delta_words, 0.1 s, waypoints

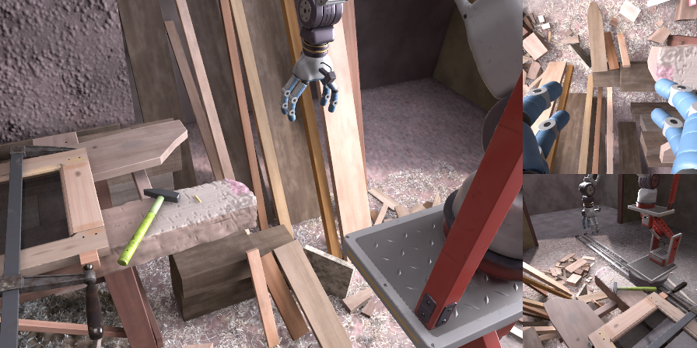R 147 571 988, 1 100 0, -90 1 -43, 98, tips 18 -58 147, 18 56 147, -18 56 147, -18 -56 147. Base. Camera 819, 3 63 78, 100 -5 0

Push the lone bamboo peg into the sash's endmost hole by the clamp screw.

R left 76 down 35 near 34 cw 1 tipleft 1 close 20t500508500i500486497m500486497r500514497 B500500500
